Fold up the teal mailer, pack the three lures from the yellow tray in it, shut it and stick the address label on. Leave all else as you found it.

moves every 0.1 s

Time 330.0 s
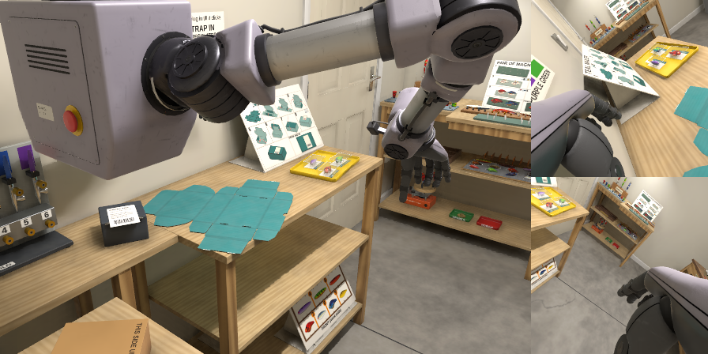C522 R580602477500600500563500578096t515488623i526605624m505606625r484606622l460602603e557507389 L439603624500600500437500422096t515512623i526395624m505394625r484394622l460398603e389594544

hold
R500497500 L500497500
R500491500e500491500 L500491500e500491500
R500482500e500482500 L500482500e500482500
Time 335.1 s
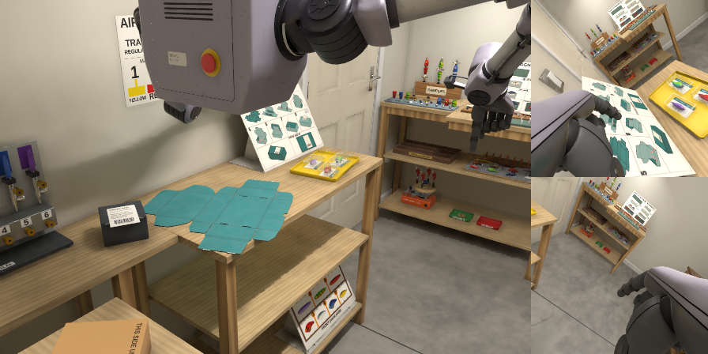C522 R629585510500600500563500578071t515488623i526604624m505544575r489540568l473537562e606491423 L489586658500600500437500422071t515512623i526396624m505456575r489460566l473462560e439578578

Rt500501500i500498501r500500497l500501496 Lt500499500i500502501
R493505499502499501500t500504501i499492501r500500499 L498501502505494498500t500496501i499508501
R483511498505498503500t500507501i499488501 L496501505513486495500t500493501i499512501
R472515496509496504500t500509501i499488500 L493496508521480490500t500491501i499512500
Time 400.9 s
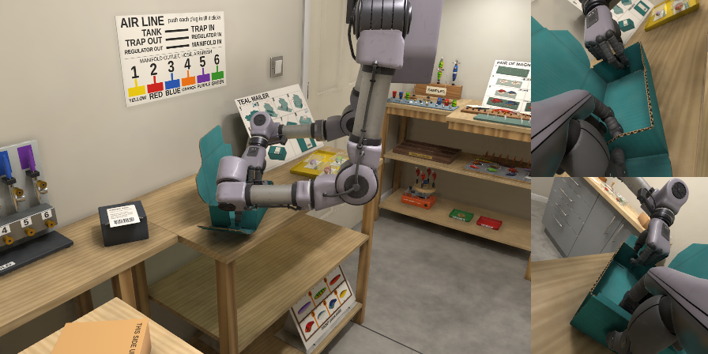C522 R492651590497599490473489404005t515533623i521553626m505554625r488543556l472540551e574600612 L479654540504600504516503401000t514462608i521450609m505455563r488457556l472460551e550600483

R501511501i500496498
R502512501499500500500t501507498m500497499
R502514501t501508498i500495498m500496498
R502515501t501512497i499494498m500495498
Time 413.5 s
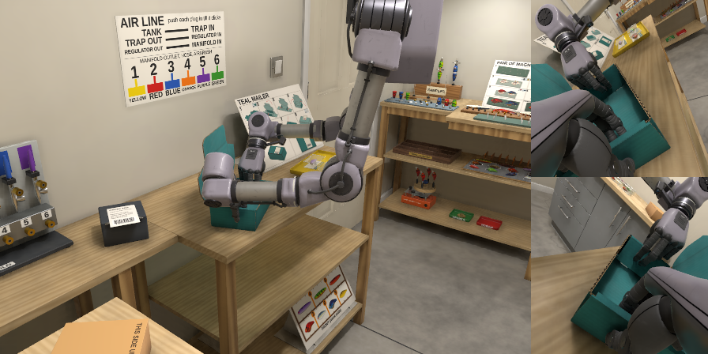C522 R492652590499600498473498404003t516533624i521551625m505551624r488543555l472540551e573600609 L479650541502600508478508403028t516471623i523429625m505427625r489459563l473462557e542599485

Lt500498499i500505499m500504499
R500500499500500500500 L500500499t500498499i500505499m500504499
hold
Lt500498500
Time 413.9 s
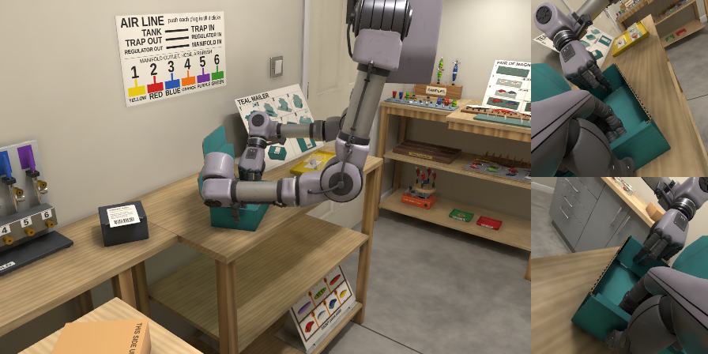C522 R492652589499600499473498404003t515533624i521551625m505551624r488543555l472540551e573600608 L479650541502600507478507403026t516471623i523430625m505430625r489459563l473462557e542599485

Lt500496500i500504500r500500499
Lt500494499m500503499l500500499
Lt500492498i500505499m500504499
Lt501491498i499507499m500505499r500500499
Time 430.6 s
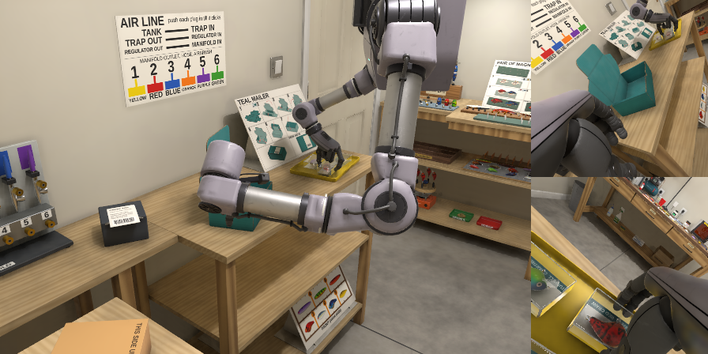C522 R560651646500600500588500452050t515513624i523578625m505578625r488541558l473538553e602564645 L476621484498599514516514402032t515477625i523430626m505430625r489460566l473462559e551590427

R492463495r500501498l500501498
R483459488500503499500
R476463482499508499500
R471476478499515500500r500501499l500501499
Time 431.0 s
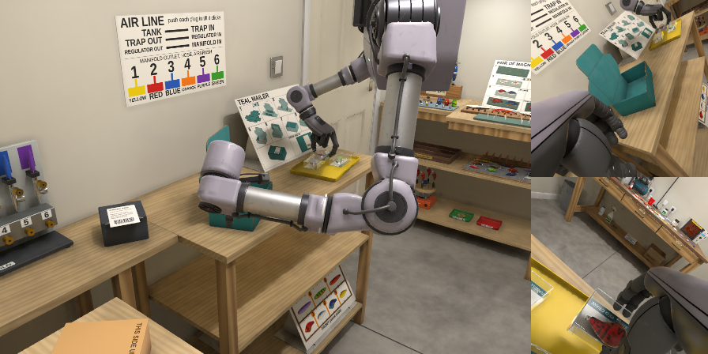C522 R552635640500600500584500445050t515513624i523578625m505578625r488542556l472539551e600555652 L476621484498599514516514402032t515477625i523430626m505430625r489460566l473462559e551590427

R470489478500522500500
R470497477500526500500
R470498478499526500500
R469497477499527501500
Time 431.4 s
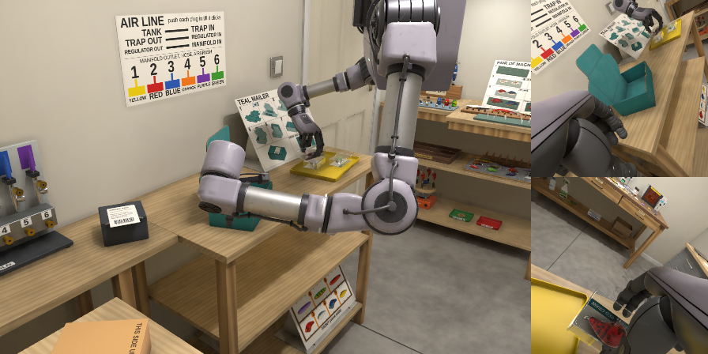C522 R539633631501600500558500419050t515513624i523578625m505578625r488543556l472540551e596563648 L476621484498599514516514402032t515477625i523430626m505430625r489460566l473462559e551590427

R470497478500526501500
R470497478500526500500
R471498478500526500500
R470498478500526501500
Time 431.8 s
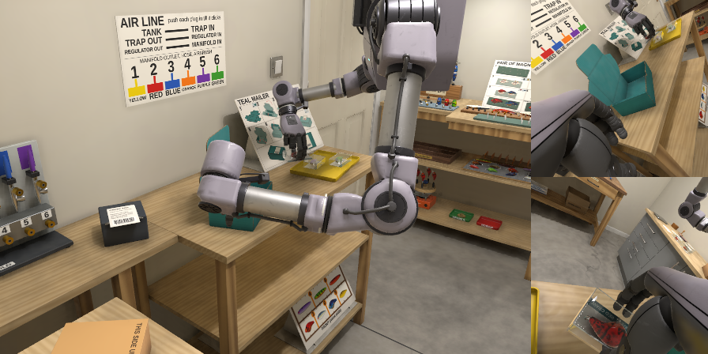C522 R526632622501600500523500403050t515513624i523578625m505578625r488543556l472540551e593569644 L476621484498599514516514402032t515477625i523430626m505430625r489460566l473462559e551590427

R470497478500526501500
R471497478500526501500
R471498478500526501500
R470498478500526501500
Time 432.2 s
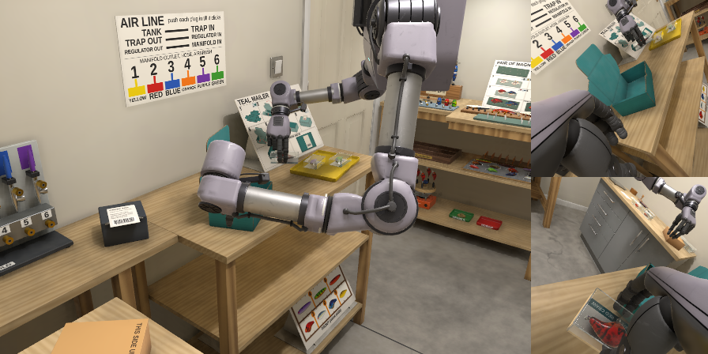C522 R513631613501600500485500401050t515513624i523578625m505578625r488543556l472540551e591575640 L476621484498599514516514402032t515477625i523430626m505430625r489460566l473462559e551590427

R469497477500526501500
R470497477500526501500
R471497477500525501500
R471499470500520501500
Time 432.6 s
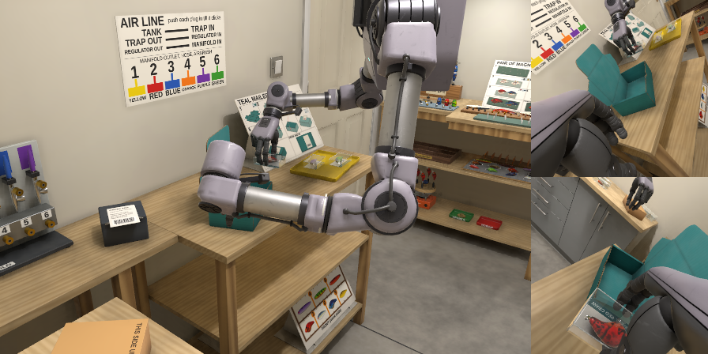C522 R501630603501600500450500413050t515513624i523578625m505578625r488543556l472540551e588581633 L476621484498599514516514402032t515477625i523430626m505430625r489460566l473462559e551590427

R471501462500512501500
R473502454500502501500
R478503452500494500500
R480504451500490500500
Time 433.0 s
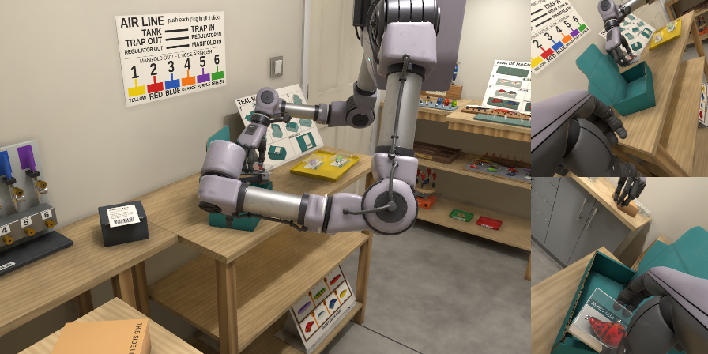C522 R490632584500600500449500414050t515513624i523578625m505578625r488543556l472540551e578593615 L476621484498599514516514402032t515477625i523430626m505430625r489460566l473462559e551590427

R479504449500488500500
R479504450500488500500
R480504451500488500500
R484504458500490500500
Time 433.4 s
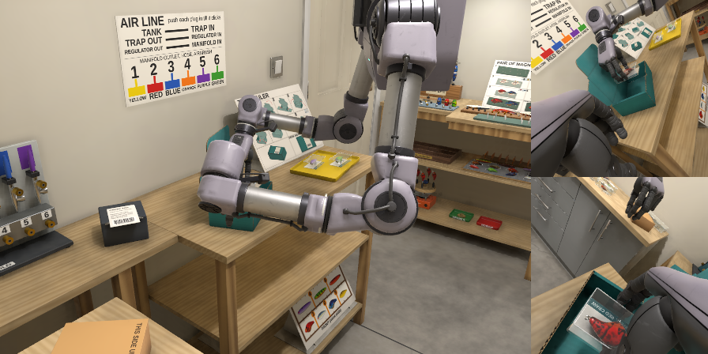C522 R481633563500600500465500406050t515513624i523578625m505578625r488543556l472540551e564599593 L476621483498599514516514402032t515477625i523430626m505430625r489460566l473462559e551590427

R488503470500493500500
R494501484
hold
hold
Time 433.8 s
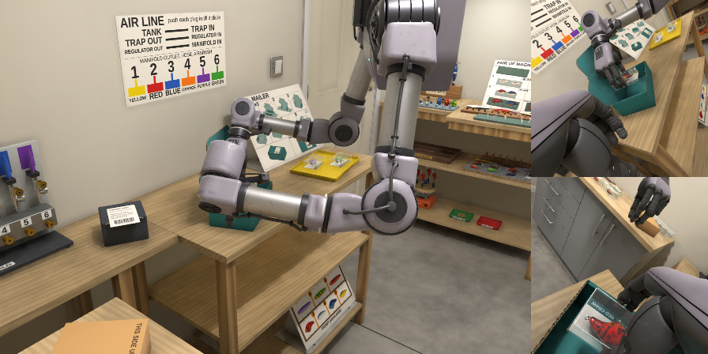C522 R479634557500600500469501405050t515513624i523578625m505578625r488543556l472540551e560599585 L476621484498599514516514402032t515477625i523430626m505430625r489460566l473462559e551589427

R500500501
R500502500
R500509501
R500518502
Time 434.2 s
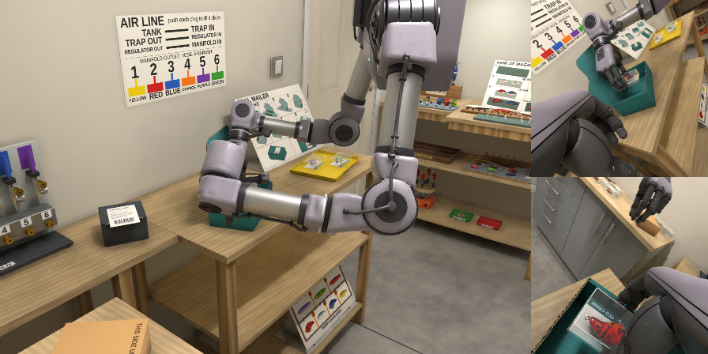C522 R478636557500600500469500405050t515513624i523578625m505578625r488543556l472540551e560599585 L476621484498599514516514402032t515477625i523430626m505430625r489460566l473462559e551589427

R500526502
R500531501
R501531500
R500528500
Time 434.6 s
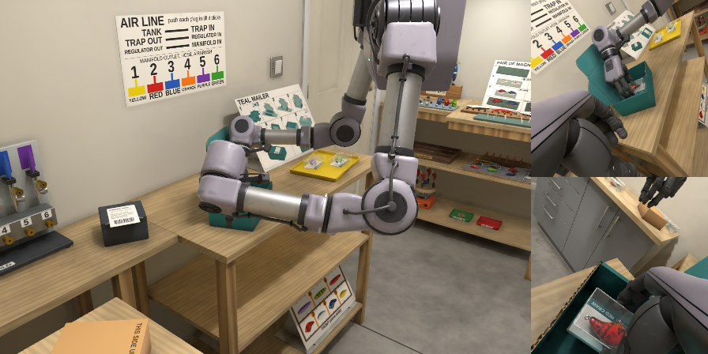C522 R479649558501600500469500405050t515513624i523578625m505578625r488543556l472540551e561599585 L476621484498599514516514402032t515477625i523430626m505430625r489460566l473462559e551590427

R500522500
R500516500500500501500
R500511500
R500507500t501524495
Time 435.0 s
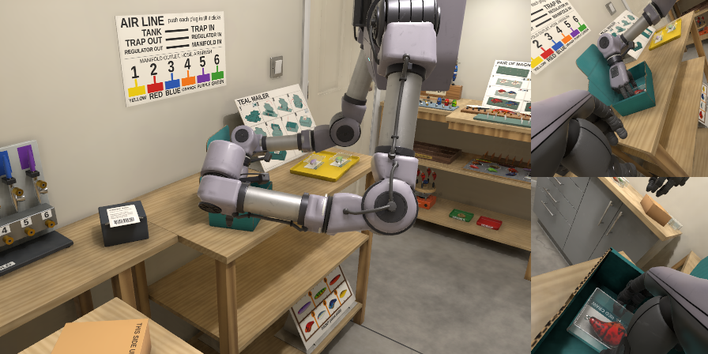C522 R479656558500600500469500405050t515513624i523578625m505578625r488543556l472540551e561599584 L476621484498599514516514402032t515477625i523430626m505430625r489460566l473462559e551589427

R500503500
R500501500
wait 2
R500501500t501512499i500494499m500494499
Rt500500501i500500501m500499500
Rt500499500i500501500m500501500
Ri500501500
Rt500500499m500501500
Ri500501500m500501500
Rt500496500i501505500m500505500r500500501
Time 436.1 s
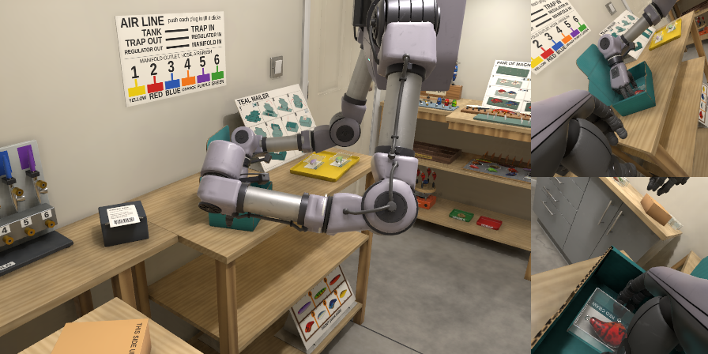C522 R478656558500600500469500405055t514510624i523580625m505580625r488543556l472540551e561599584 L476621484498599514516514402032t515477625i523430626m505430625r489460566l473462559e551590427

Rt500492500i501509500m500509500r500498505l500499504
Rt501491501i501511500m500510500r500497506
Rt501491500i501510500m500511500r500498507l500499504
Ri501507500m500508500r500499505l500499505
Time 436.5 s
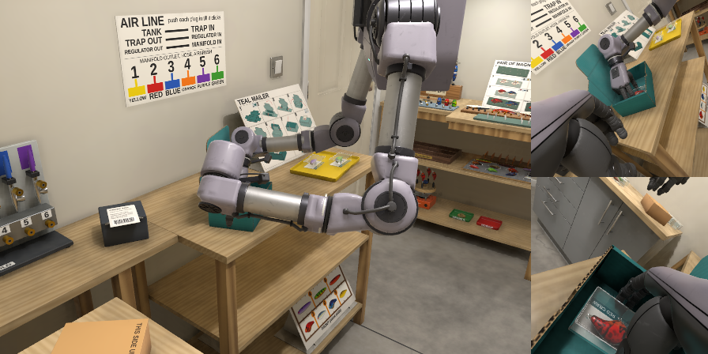C522 R478656558500600500469500405076t515501624i525592626m505591625r489540562l473539555e561599584 L476621484498599514516514402032t515477625i523430626m505430625r489460566l473462559e551590427

Rt500497500m500506500r500500504
Rl500499504
hold
R500496500
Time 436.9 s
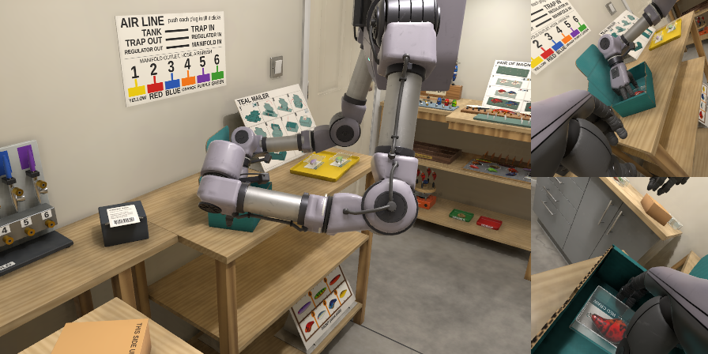C522 R478656558500600500469500405083t515498624i525595626m505597626r489540566l473538559e561599584 L476621484498599514516514402032t515477625i523430626m505430625r489460566l473462559e551589427

R500489500
R500479500m500499500
R500467500
R502459505500501500500
